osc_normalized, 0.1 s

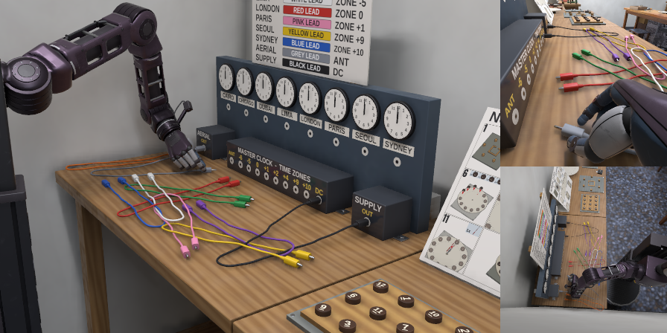R 188 -571 18, -18 -60 -78, -96 27 1, 8, tips 13 25 104, 13 54 104, 5 36 62, -8 34 55, -18 33 50. Base. Camera -1225 -128 492, 88 -36 -31, -38 -93 0

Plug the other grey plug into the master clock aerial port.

[-0.001, 0.000, -0.002, 0.000, 0.000, 0.000, 0.70, 0.000, 0.000, 0.000, 0.000, 0.000, 0.000, 0.000, 0.000, 0.000, 0.000, 0.000, 0.000, -0.005, 0.000, 0.007, 0.000, 0.000, 0.000]
